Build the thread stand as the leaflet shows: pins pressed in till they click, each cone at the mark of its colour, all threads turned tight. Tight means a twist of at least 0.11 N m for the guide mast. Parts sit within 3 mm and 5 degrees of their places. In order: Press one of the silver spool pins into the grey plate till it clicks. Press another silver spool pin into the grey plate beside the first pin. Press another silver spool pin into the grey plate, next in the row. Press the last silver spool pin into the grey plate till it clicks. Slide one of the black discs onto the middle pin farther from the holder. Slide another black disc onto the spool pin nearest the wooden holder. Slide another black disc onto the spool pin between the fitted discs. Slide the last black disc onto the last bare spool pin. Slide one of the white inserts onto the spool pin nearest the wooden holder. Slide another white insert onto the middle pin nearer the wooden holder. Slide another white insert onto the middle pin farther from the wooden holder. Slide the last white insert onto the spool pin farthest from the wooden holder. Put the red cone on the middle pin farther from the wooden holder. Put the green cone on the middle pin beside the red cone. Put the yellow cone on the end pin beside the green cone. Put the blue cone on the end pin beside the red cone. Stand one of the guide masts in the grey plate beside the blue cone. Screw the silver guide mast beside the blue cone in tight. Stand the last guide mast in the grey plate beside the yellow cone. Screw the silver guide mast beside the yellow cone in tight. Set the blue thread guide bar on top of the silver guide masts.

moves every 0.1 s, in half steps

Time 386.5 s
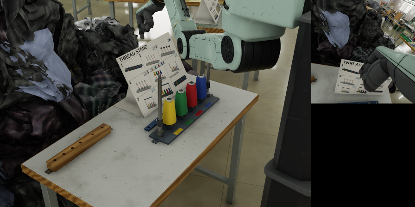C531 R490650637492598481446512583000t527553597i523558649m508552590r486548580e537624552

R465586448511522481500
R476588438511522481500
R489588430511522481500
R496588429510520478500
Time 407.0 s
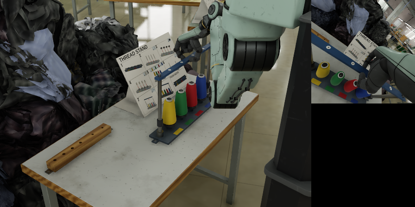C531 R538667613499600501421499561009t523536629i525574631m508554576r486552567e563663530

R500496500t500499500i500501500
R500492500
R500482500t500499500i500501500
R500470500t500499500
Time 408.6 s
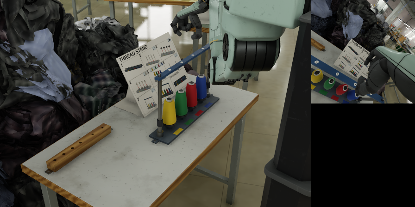C531 R537644620499600500421499561030t521522630i522590631m508553590r486548579e562646543

hold
R500500500
hold
hold
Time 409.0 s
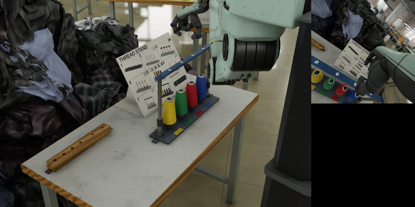C531 R537644620499600500421499561030t521522630i522590631m508553590r486548579e562646543

done
